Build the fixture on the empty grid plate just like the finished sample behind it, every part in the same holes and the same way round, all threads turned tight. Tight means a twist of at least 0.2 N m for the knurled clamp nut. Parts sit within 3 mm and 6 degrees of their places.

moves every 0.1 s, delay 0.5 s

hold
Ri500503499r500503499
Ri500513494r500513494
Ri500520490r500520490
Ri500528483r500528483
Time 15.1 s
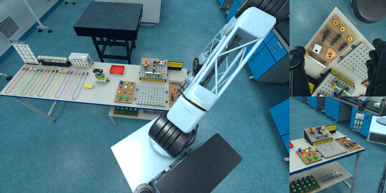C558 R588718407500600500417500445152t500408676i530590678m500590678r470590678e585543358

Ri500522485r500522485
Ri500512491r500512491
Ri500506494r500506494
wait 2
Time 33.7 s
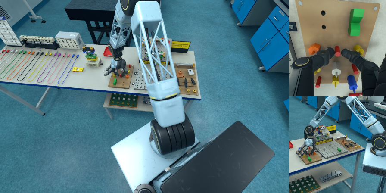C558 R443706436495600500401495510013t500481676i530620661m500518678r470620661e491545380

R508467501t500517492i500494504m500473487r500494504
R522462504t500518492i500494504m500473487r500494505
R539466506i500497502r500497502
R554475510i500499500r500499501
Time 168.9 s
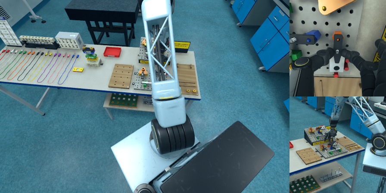C558 R523703446497600501510499599014t500480675i530595676m500517677r470606672e503541379

R501502500
R500500502
R499499501
R498499500
R498499500
R499499499
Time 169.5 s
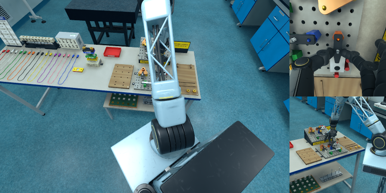C558 R523704445497600500511500599014t500480675i530595676m500517677r470606672e503541379

R499500498
R500500498
R501500498
hold
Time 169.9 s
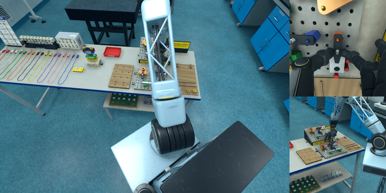C558 R523704446497600500511500599014t500480675i530595676m500517677r470606672e503541379

R501499500
R500500500
hold
R500501500
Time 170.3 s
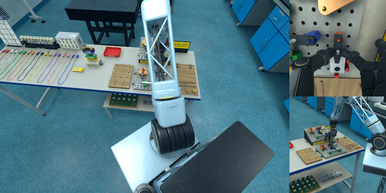C558 R523704445497600501511500599013t500480675i530595676m500517677r470606672e503541379

R500501500
R500501500
hold
hold
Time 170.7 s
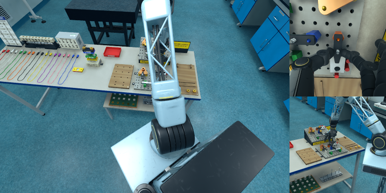C558 R523704445497600501511500599013t500480675i530595676m500517677r470606672e503541379

R500501500t500510496m500485494r500501499
R500502500t500501500m500498500r500501500
Rt500499500m500501500
Rr500501499
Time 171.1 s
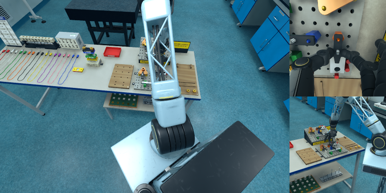C558 R523704445497600500511500599013t500480675i530595676m500517677r470606672e503541380

R500500500t500499500
R500498500t500499500m500500499r500499501
R500492500t500496500m500504500r500498502
R501487499t500491500i500514492m500509500r500509494
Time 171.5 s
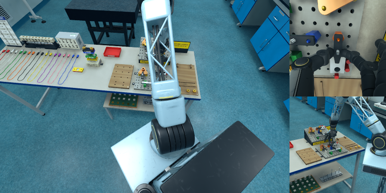C558 R523704445497600500511500599017t500479676i530595676m500519678r470605672e503542380

R505481495t500488500i500517491m500512500r500510493
R512479488t500489500i500517490m500511500r500516488
R523482478t500493500i500516489
R533488468500500499500i500512491r500509492
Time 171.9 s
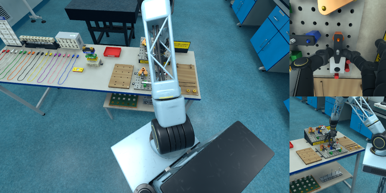C558 R523703445497600500511500599020t500477676i530595676m500520678r470605672e503541379

R541495461i500510492
R543498459499500499500r500504496
R545500458499500499500r500503497
R545501458r500503497
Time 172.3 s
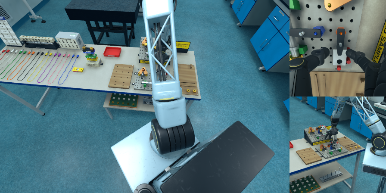C558 R527696441497600501511499599044t500466676i530614665m500532678r470619662e506534374

R544503457499500499500i500501499
R542506459r500503497
R536514465499500499500r500503497
R528521473r500503497
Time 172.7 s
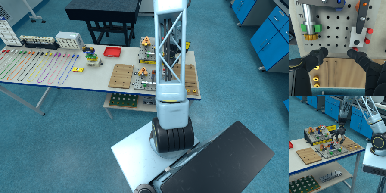C558 R547695423499600501511499599046t500464676i530624658m500534678r470620662e516528368

R517525483i500502498r500503497
R509523492r500504496
R503515497500500499500
R500505500r500506495
